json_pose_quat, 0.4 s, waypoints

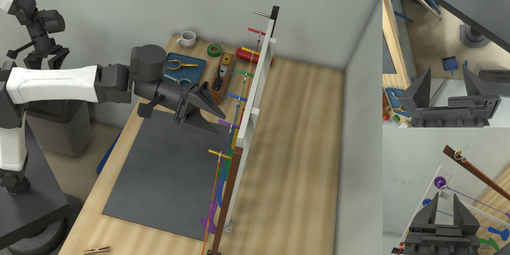R 469 -675 481, 56 -83 -10, -42 -18 -89, 36. L 278 34 111, -1 -38 -92, -62 73 -30, 75. Camera 136 -1046 1080, 37 51 -78, 84 -54 4
{"right": {"position": [0.469, -0.675, 0.481], "rotation": [0.042, -0.374, 0.639, -0.671], "gripper": 0.036}, "left": {"position": [0.278, 0.034, 0.111], "rotation": [0.067, 0.320, -0.927, 0.183], "gripper": 0.075}}

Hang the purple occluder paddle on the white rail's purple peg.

{"right": {"position": [0.407, -0.608, 0.460], "rotation": [0.057, -0.406, 0.644, -0.646]}, "left": {"position": [0.279, 0.034, 0.111]}}
